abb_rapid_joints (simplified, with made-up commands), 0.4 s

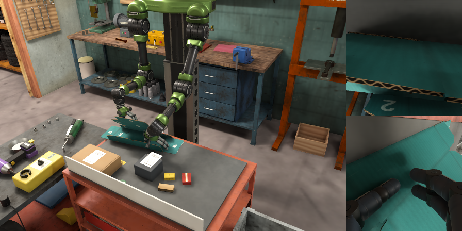R joints 1 -9 106 13 -83 -89, 455 -90 893, 19 80 -58, -15 60 78, 12, tips 0 -14 145, 12 15 147, -12 16 147. L joints -2 31 50 40 -99 105, 546 135 851, -42 2 -91, 5 -100 -4, 126, tips 0 76 144, 12 -71 146, -12 -72 147. Torso joints 706. Base. Camera 1819 942 1968, -76 -40 -52, -45 89 -4
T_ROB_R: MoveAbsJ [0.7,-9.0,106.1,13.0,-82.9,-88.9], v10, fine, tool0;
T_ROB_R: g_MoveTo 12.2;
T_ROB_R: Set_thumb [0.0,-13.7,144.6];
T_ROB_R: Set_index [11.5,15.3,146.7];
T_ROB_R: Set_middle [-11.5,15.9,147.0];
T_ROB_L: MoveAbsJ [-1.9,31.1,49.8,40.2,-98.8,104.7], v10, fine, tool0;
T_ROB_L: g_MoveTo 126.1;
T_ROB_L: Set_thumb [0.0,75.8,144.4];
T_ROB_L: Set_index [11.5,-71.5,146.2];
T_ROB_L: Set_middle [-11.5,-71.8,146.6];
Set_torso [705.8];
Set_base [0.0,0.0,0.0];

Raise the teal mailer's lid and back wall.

T_ROB_R: MoveAbsJ [1.2,-7.5,104.5,12.9,-83.2,-91.0], v20, fine, tool0;
T_ROB_R: g_MoveTo 18.2;
T_ROB_R: Set_thumb [0.0,-19.4,146.9];
T_ROB_R: Set_index [11.5,14.8,147.1];
T_ROB_R: Set_middle [-11.5,16.3,146.9];
T_ROB_L: MoveAbsJ [-2.6,31.3,47.3,38.2,-97.3,104.2], v30, fine, tool0;
T_ROB_L: g_MoveTo 115.0;
T_ROB_L: Set_thumb [0.0,61.6,149.3];
T_ROB_L: Set_index [11.5,-63.3,149.2];
T_ROB_L: Set_middle [-11.5,-71.4,146.4];
Set_torso [704.6];
Set_base [-0.1,0.0,0.0];
